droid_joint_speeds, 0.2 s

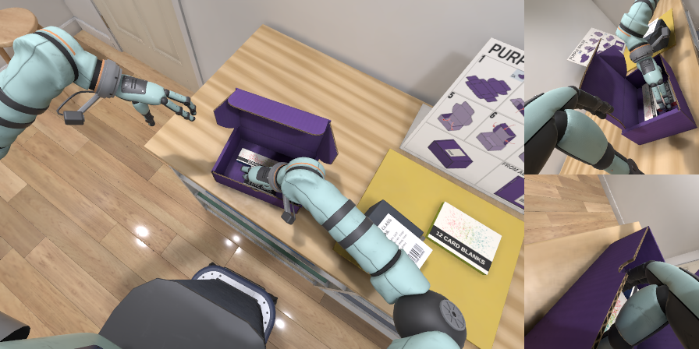R joints 62 30 -63 91 84 -60 -17, 479 36 820, 24 1 -97, -7 100 0, 81, tips 13 -9 103, 17 89 104, 3 88 106. L joints 29 62 -4 115 116 -83 0, 461 244 992, 10 -18 -98, -49 85 -21, 81, tips 13 8 104, 18 -85 106, 4 -87 105. Torso joints 237. Base. Camera 269 -61 1440, 34 16 -93, 44 -90 1

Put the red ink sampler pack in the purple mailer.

[0.06, -0.09, 0.03, -0.28, 0.15, 0.03, -0.25, 0.13, 0.000, 0.000, 0.000, 0.000, 0.000, 0.000, 0.000, 0.000, 0.000, 0.00, 0.00, 0.00, -0.01, 0.00, 0.00, 0.00, 0.00, 0.000, 0.000, 0.000, 0.000, 0.000, 0.000, 0.000, 0.000, 0.000, 0.000, 0.000, 0.000, 0.00]
